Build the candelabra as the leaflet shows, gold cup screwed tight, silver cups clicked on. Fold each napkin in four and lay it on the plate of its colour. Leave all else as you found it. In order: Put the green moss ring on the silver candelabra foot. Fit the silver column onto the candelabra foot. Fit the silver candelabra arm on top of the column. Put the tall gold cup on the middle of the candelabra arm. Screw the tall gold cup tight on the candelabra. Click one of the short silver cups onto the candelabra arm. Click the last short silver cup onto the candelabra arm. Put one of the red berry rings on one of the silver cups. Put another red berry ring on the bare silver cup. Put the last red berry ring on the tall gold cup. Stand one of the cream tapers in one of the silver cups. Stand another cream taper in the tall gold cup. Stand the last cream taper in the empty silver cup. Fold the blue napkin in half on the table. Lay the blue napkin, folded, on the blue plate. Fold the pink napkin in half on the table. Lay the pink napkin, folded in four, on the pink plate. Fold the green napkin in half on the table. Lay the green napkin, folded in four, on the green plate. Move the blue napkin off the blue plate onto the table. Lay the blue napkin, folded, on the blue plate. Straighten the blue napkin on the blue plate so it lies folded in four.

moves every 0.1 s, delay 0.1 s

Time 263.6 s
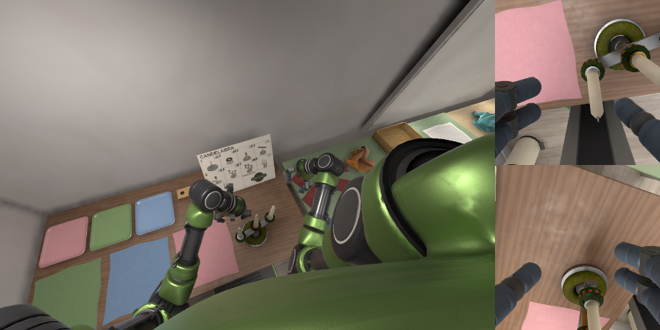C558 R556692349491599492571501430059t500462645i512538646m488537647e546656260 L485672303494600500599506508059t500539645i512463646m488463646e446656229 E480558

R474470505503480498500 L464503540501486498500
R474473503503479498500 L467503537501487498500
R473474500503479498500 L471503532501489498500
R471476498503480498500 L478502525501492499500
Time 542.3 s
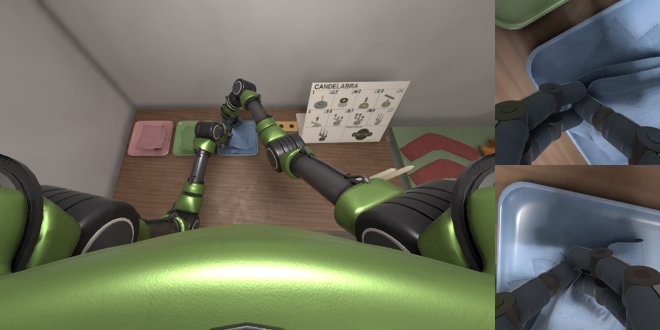C568 R480700386501600503595498531000t500491645i512501646m488502645e530627312 L473700357501600501552499585000t500506645i512498646m488499646e448653256 E500569

R504490499 L505490499
R506488499 L506487499
R506486498 L507484499
R507485498 L508483499
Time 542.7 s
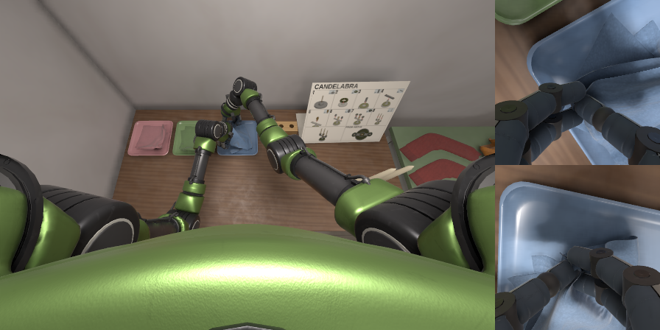C568 R481697386501600503595498531000t500491645i512501646m488502645e531628311 L474697357501600501552499585000t500506645i512498646m488499646e448653257 E500569

R507484499 L508483500
R507484499 L508482500
R506484499 L507483499
R506485499 L507484499
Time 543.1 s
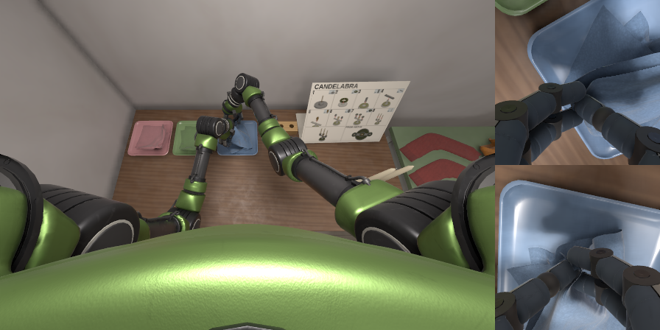C568 R483693386501600503595498531000t500491645i512501646m488502645e532629310 L477692357501600501552499585000t500506645i512498646m488499646e449653258 E500569

R505487499 L506486499
R504490499 L505489499
R503493499 L503492499
L502495499
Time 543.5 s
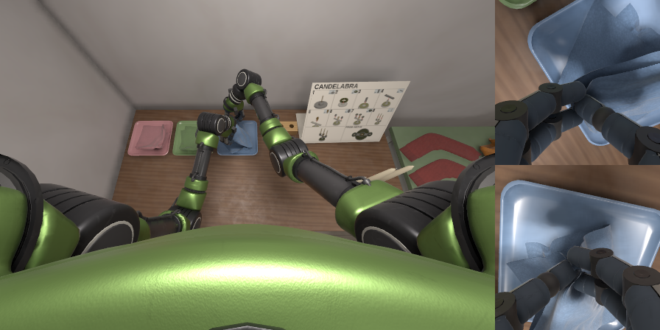C568 R484688386501600503595498531000t500491645i512501646m488502645e533630309 L479687357501600501552499585000t500506645i512498646m488499646e449653260 E500569

R501497499
hold
hold
hold
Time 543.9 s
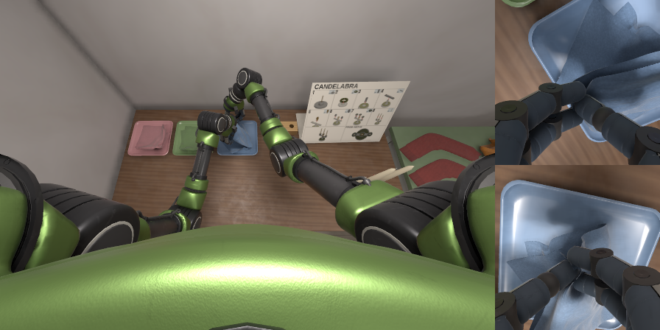C568 R484687386501600503595498531000t500491645i512501646m488502645e533630309 L479686357501600501552499585000t500506645i512498646m488499646e449653260 E500569

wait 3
R500499499
hold
hold
R499497499 L500496499501501500500
R498494499501500500500 L499493499
R496488499502501500500 L498486499502502501500
R495483498502502500500 L497481499503503501500
R493477498503502500500 L496474499504504501500
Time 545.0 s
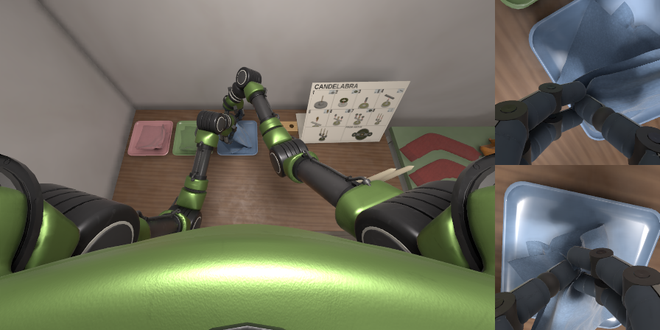C568 R484686386501600504595498531000t500491645i512501646m488502645e533630309 L479684357501600502553498585000t500506645i512498646m488499646e449653260 E500569

R492473498503502500500 L496469499505505501500
R491471499504503500500 L495467499505505501500
R490471499504503500500 L495466499505505501500
R490471499504503500500 L495466499504505501500
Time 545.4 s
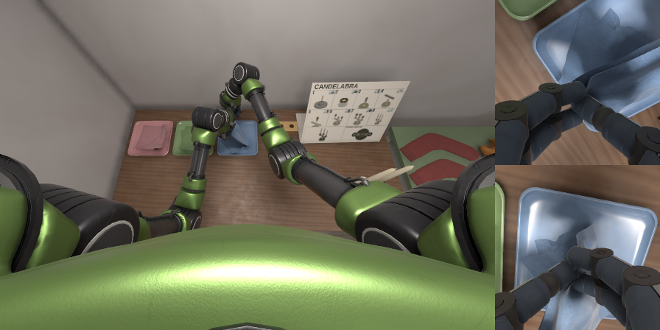C568 R481678386501600507596497528000t500491645i512501646m488502645e532631308 L477675357500600507557494582000t500506645i512498646m488499646e449653260 E500569

R490471499504503500500 L494466499505505502500
R489470499504502501500 L494466499505505502500
R489470499504502501500 L493466499505505501500
R488471499503502501500 L492466499504505501500
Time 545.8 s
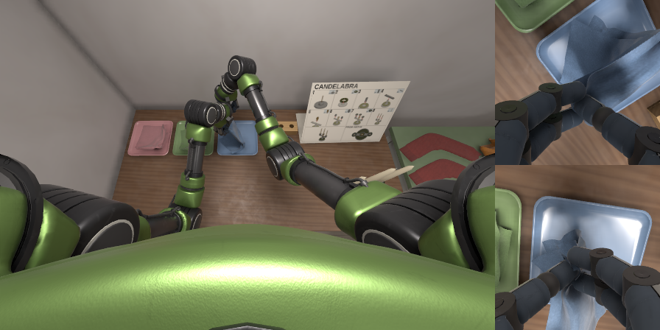C568 R478669386501599512597496525000t500491644i512501646m488502645e530631307 L475664357499599513562491578000t500506645i512498646m488499646e449653262 E500569

R487471499503502500500 L491466499504505501500
R487472499503502500500 L490467499504504501500
R487472498504502500500 L490467498504504501500
R486472498504502500500 L490467498504504501500
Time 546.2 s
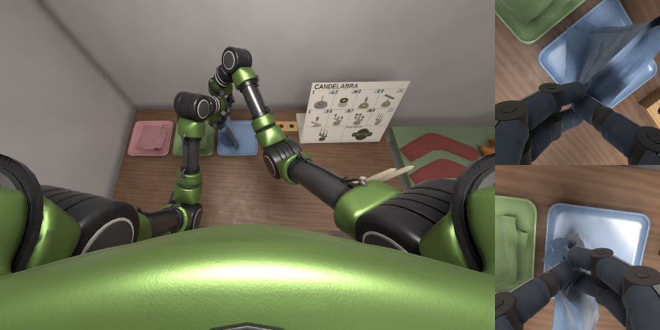C568 R474660386501599515597495523000t500491644i512501646m488502645e528629308 L473654357498598518566488574000t500506644i512498646m488499646e450652266 E500569

R486472498504502500500 L490468498504504501500
R487474499503502500500 L490470498504504501500
R489478499503502501500 L491473499503503501500
R491483499 L493479499502503501500
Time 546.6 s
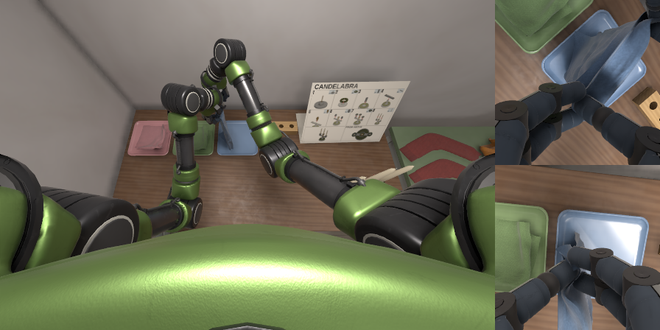C568 R469651386501598519598495521000t500491644i512501646m488502645e525627308 L469643357498597522570485570000t500506644i512498646m488499646e449651270 E500569

R494487499 L496485499
R497492499501501500500
L500496499501500500500
hold
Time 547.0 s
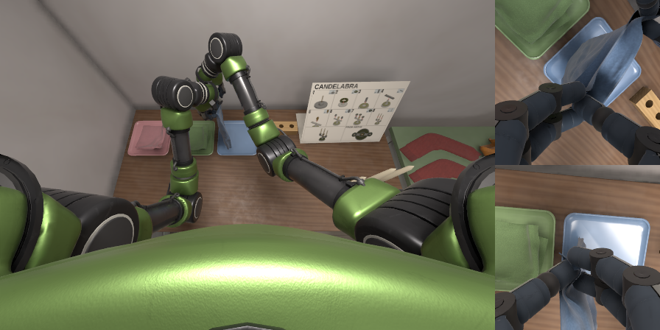C568 R466646385501598521598495519000t500491644i512501646m488502645e523626309 L467638357498597524572484568000t500506644i512498646m488499646e449650274 E500569

hold
hold
hold
hold
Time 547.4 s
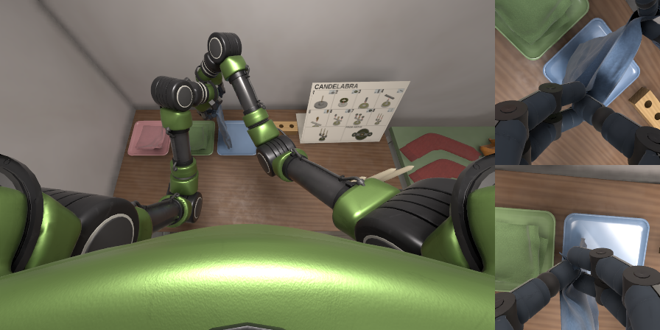C568 R466646385501598521598495519000t500491644i512501646m488502645e523626309 L467638357498597525571484568000t500506644i512498646m488499646e449650274 E500569

hold
L502499498
hold
hold
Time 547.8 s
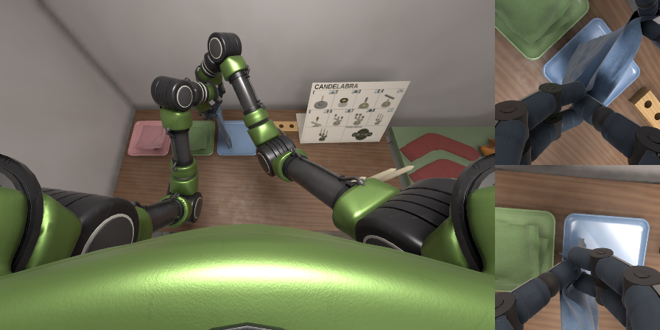C568 R466646385501598521598495519000t500491644i512501646m488502645e523626309 L467638357498597525571484568000t500506644i512498646m488499646e449650273 E500569

L501499499
hold
hold
hold
hold
hold
hold
hold
hold
hold
hold
hold
hold
hold
Rm500478487
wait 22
R500499499 L499499499
R498499499 L496499499
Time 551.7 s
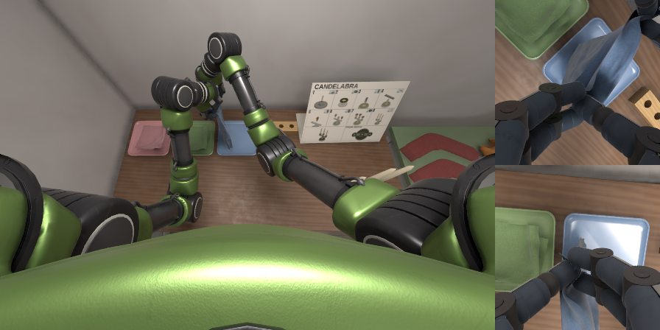C568 R466646385501598521598495519000t500491644i512501646m488502645e523626309 L467637357498597525571484568000t500506644i512498646m488499646e449650274 E500569

R495498500 L492498499
R493498500 L487498499
R490498500 L483498500
R488498500 L480498500
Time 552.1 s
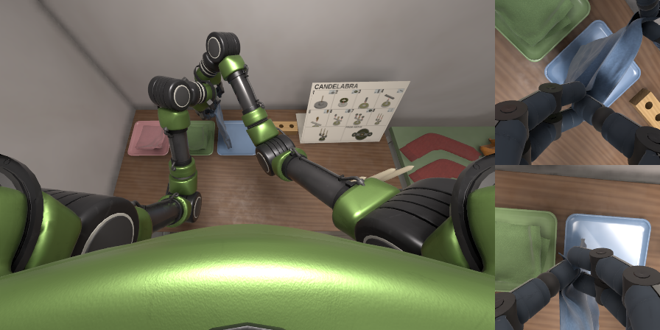C568 R465646386501598521598495519000t500491644i512501646m488502645e522625309 L465637357498597525571484568000t500506644i512498646m488499646e449650274 E500569

R488497500 L480497500
R489497500 L482497500
R492497500 L486498500
R495499499 L491498500
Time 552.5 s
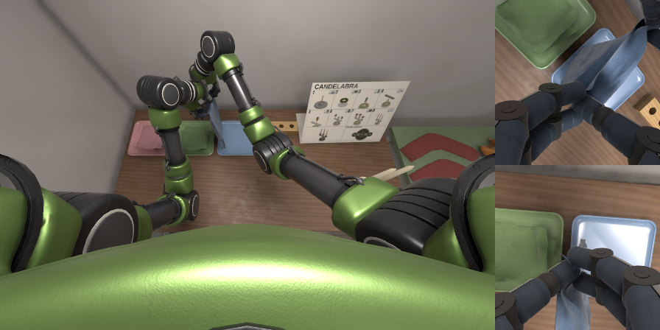C568 R461645386501598521598495519000t500491644i512501646m488502645e520623310 L458637357498597525571484568000t500506644i512498646m488499646e447650274 E500569

R498499499 L495499499
hold
hold
hold
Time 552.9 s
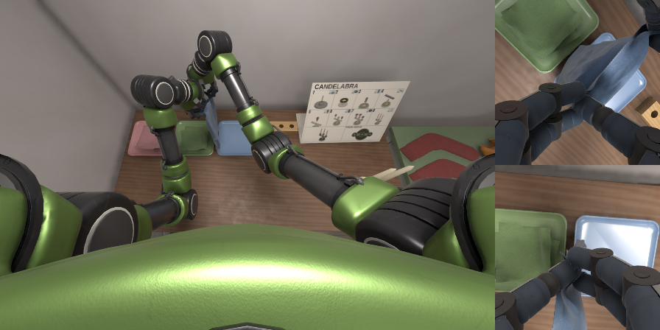C568 R459645386501598521598495519000t500491644i512501646m488502645e519623310 L456637358498597525571484568000t500506644i512498646m488499646e446650274 E500569

hold
R502500499 L502500499
R503502499 L504501499
R505505499 L506504499499500500500
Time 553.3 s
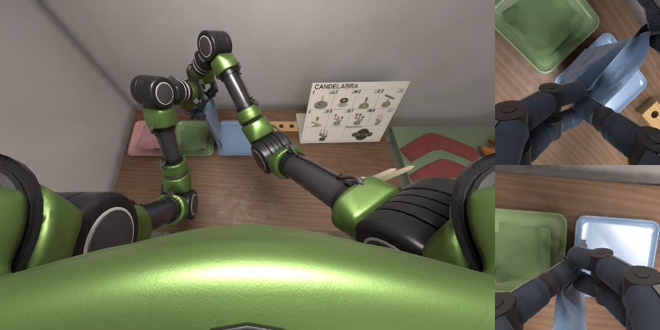C568 R459645386501598521598495519000t500491644i512501646m488502645e519623310 L456637357498597525571484568000t500506644i512498646m488499646e446650274 E500569

R507507499499500500500 L508507499
R510510499 L510510499
R511512499 L512512499499500500500
R512512499499500500500 L514512499499501500500
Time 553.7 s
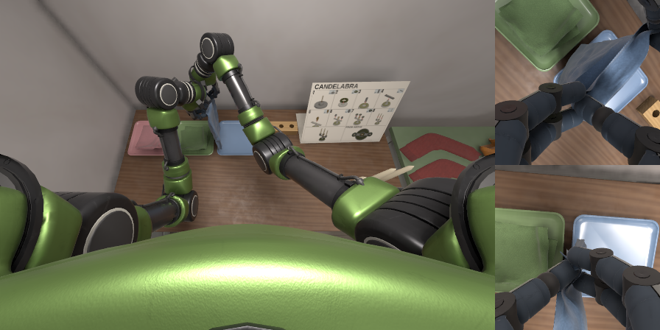C568 R461647386501598521598495519000t500491644i512501646m488502645e520624310 L457638358498597524571484568000t500506644i512498646m488499646e447650273 E500569

R513511499 L515512499
R514511499498500500500 L516511499499501501500
R515511499 L516511498
R515511499 L516510499499501500500
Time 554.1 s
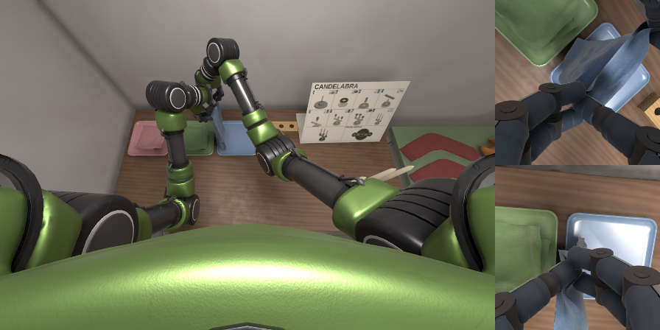C568 R465652386501598519598495519000t500491644i512501646m488502645e523626309 L462643358498597523572485568000t500506644i512498646m488499646e448651271 E500569

R515511500499500500500 L516511499499501500500
R514511499 L516511499499502500500
R514511499499500500500 L515511499
R513511499499500500500 L513510499499501500500
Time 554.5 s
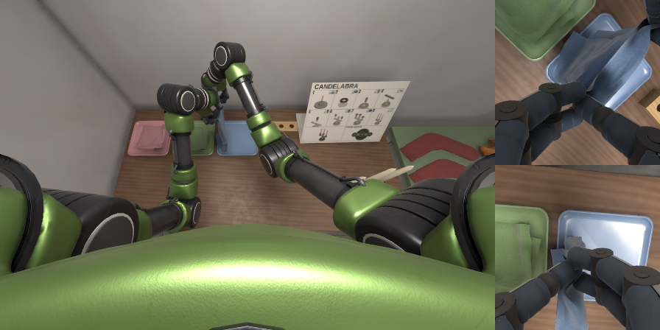C568 R469655386501598518598495519000t500491644i512501646m488502645e526628308 L466646358498598521573487568000t500506644i512498646m488499646e449651269 E500569

R511509499499500500500 L511510499499501500500
R508507499499500500500 L509507499499501500500
R506505499 L507505499
hold
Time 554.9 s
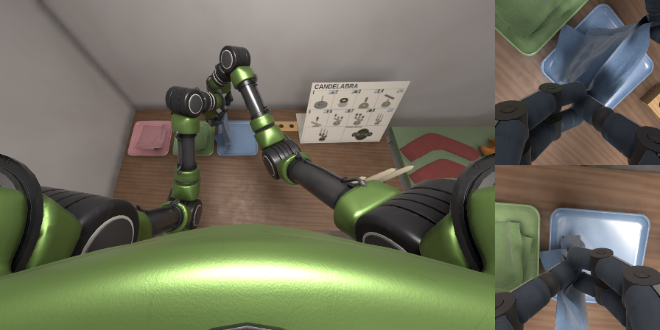C568 R473659386501599516598496519000t500491644i512501646m488502645e528629307 L471650358498598520574488566000t500506644i512498646m488499646e449652268 E500569

hold
hold
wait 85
R501498499 L501498499
R501494499e500494502 L501494499e500495502
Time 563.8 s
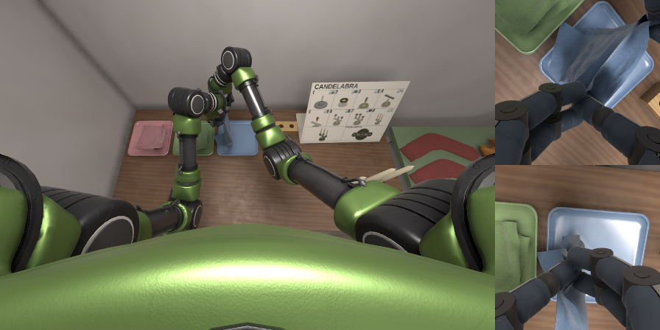C568 R474660386501599516598495519000t500491644i512501646m488502645e528630307 L472651358498598520574488566000t500506644i512498646m488499646e449652268 E500569

R501488499e500488502 L501488499e500488502
R500481499e500480501 L501481499e500481501
R500474499e500475502 L501474498e500475502
R500467499e499471503 L500467498e501472505
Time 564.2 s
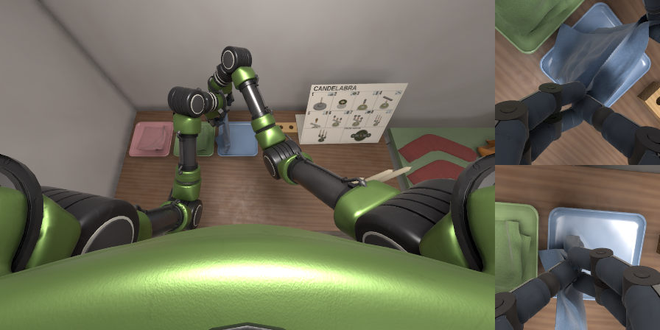C568 R474659386501599516598496519000t500491644i512501646m488502645e528631307 L472651358498598520574488566000t500506644i512498646m488499646e449653268 E500569

R501466499e499470503 L500466499e501471506
R501468499e500471502 L500468499e501471504
R501471499e500471502 L501471499e500472503
R501473499e500472501 L501473499e500473501
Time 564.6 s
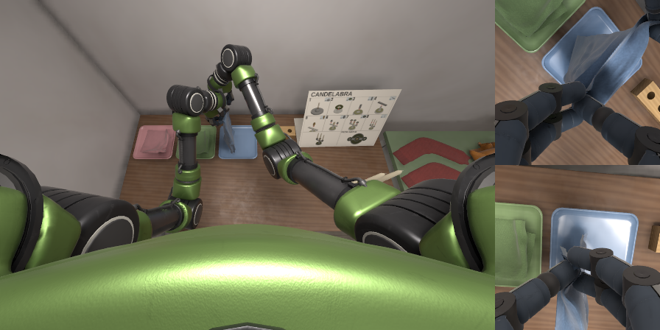C568 R474658386501599516598496519000t500491644i512501646m488502645e528630308 L472649358498598520574488566000t500506644i512498646m488499646e450653269 E500569

R501473499e500472501 L501473499e500473502
R501472499e500472501 L501472499e500473502
R501473499e500472501 L501473499e500473501
R500473499e500472501 L501473499e500472501
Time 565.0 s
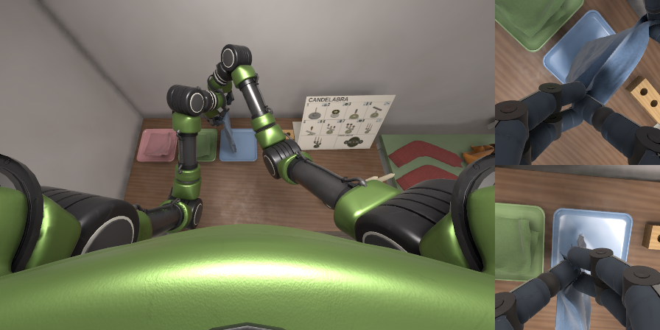C568 R474658386501599516598495519000t500491644i512501646m488502645e528630308 L472649358498598520574488566000t500506644i512498646m488499646e450653269 E500569

R500473499e500472501 L500473498e500472501
R500472499e500472501 L500472498e500472502
R501472499e500472501 L500472498e500473502
R501473499e500472501 L501473499e500473502
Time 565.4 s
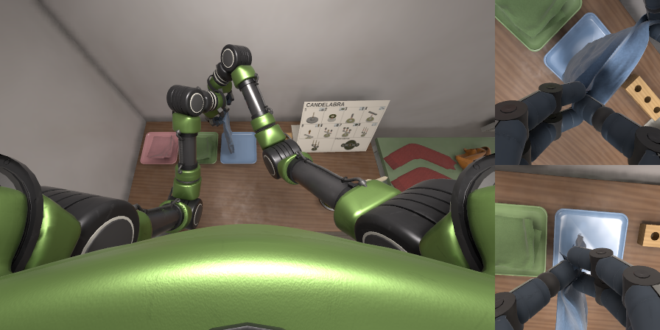C568 R474658386501599516598496519000t500491644i512501646m488502645e528630308 L472649358498598520574488566000t500506644i512498646m488499646e450653269 E500569

R501473499e500472501 L501473499e500473502
R501473499e500472501 L501473499e500473501
R501476499e500473500 L501476499e500473499
R501482499e501476500 L501482499e500476497
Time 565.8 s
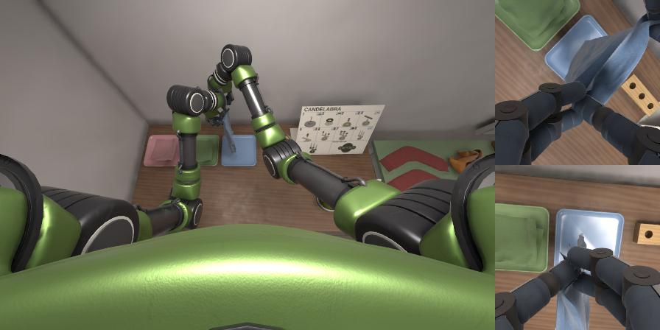C568 R474658386501599516598496519000t500491644i512501646m488502645e528630308 L472649358498598520574488566000t500506644i512498646m488499646e450653269 E500569

R501489498 L501489498
hold
hold
hold
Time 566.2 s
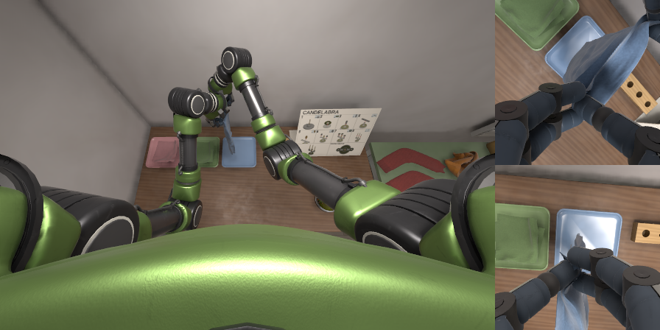C568 R474660386501599516598495519000t500491644i512501646m488502645e528630307 L472651358498598520574488566000t500506644i512498646m488499646e449652268 E500569

hold
R500499499
hold
hold
R502499497 L501499497
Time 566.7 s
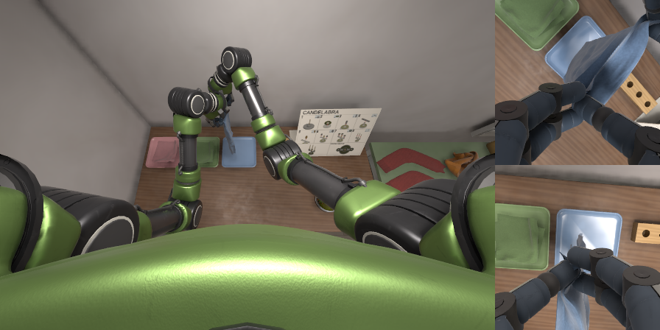C568 R474660386501599516598496519000t500491644i512501646m488502645e528630307 L472651358498598520574488566000t500506644i512498646m488499646e449652268 E500569

R503500495 L503500495500501500500
R506501491500500499500 L506501491500502500500
R509501487 L509502487500503499500
R513502482500500498500 L512503481500504499500
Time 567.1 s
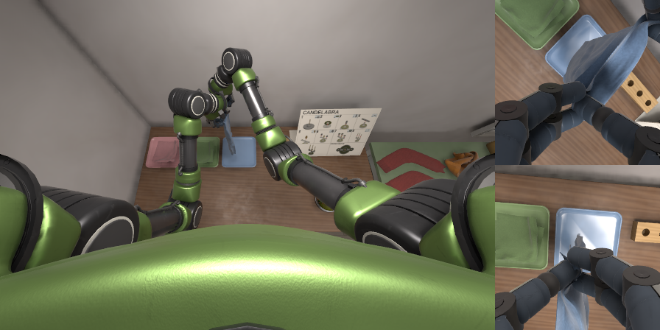C568 R475660385502599516598495519000t500491644i512501646m488502645e529631306 L472651357499598520574488566000t500506644i512498646m488499646e450652267 E500569

R516503477500500497500 L515503477501505499500
R518505473501501497500 L517504473501506499500
R519505470501501497500 L519505470501506498500
R520506469501501497500 L520506469501506498500
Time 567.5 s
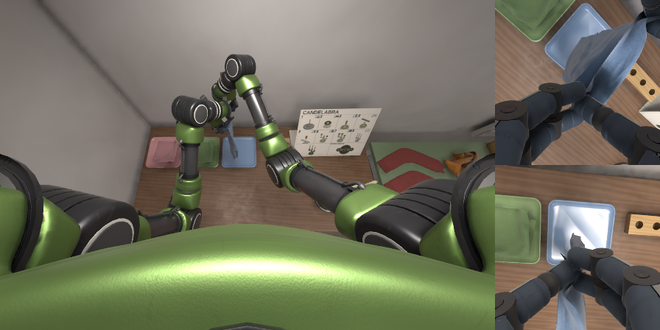C568 R478661380504599516598493519000t500491644i512501646m488502645e531635301 L476652351500598520577487562000t500506644i512498646m488499646e449653261 E500569

R521506469500500496500 L521506468501507498500
R521506468500500496500 L521506468501507498500
R521506468500500496500 L521506468500507498500
R521506468500501496500 L520507468500507498500t500472481i500519488
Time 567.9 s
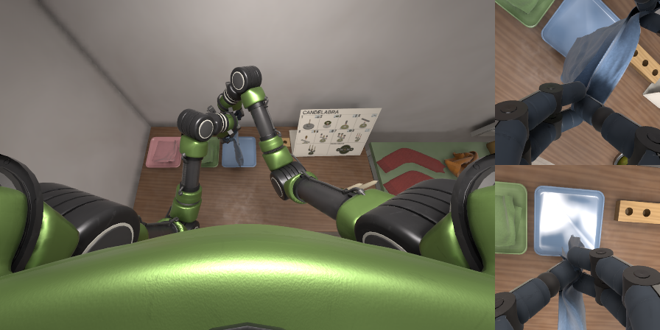C568 R486663370508598517598489519000t500491644i512501646m488502645e535641293 L484655341504598522582484556000t500504644i512501644m488498646e447654252 E500569

R521507469500501496500 L520507468500506498500
R522507469 L521507469500506498500
R522508470500500497500 L521508469500506497500
R522509470499500497500 L521509469500506497500
